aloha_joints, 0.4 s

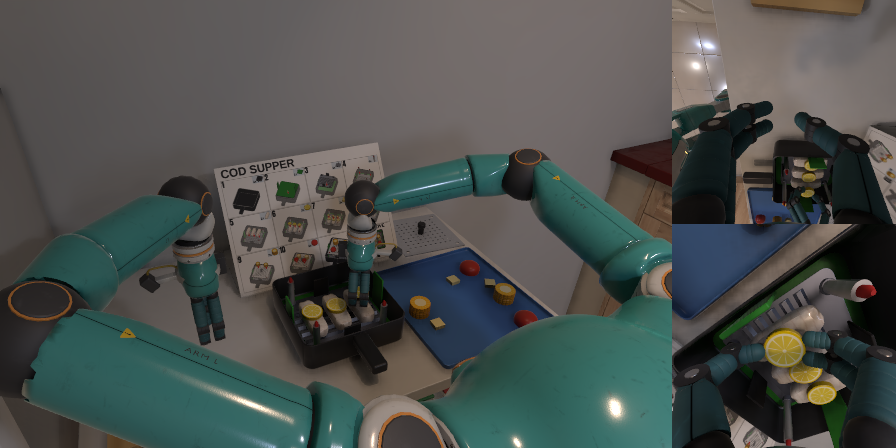R joints 116 38 -93 80 -75 76 97, 532 -25 54, -1 1 -100, -83 55 1, 36, tips 0 -27 129, 12 26 130, -12 26 130. L joints 135 85 -110 105 -66 82 36, 467 305 164, 0 -1 -100, 100 -8 0, 24, tips 0 20 145, 12 -20 147, -12 -20 146. Torso joints 438. Base. Camera -142 393 712, 75 -40 -52, -47 -88 0
[2.351, 1.484, -1.917, 1.838, -1.160, 1.424, 0.631, 0.19, 0.000, 0.020, 0.145, 0.012, -0.020, 0.147, -0.012, -0.020, 0.146, 2.026, 0.661, -1.618, 1.397, -1.306, 1.335, 1.698, 0.29, 0.000, -0.027, 0.129, 0.012, 0.026, 0.130, -0.012, 0.026, 0.130, 0.438, 0.000, 0.000, 0.000]

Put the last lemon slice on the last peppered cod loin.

[2.351, 1.484, -1.917, 1.838, -1.161, 1.424, 0.631, 0.19, 0.000, 0.021, 0.145, 0.012, -0.020, 0.147, -0.012, -0.019, 0.146, 2.004, 0.660, -1.629, 1.412, -1.334, 1.300, 1.712, 0.17, 0.000, -0.024, 0.128, 0.012, 0.024, 0.129, -0.012, 0.023, 0.129, 0.438, 0.000, 0.000, 0.000]
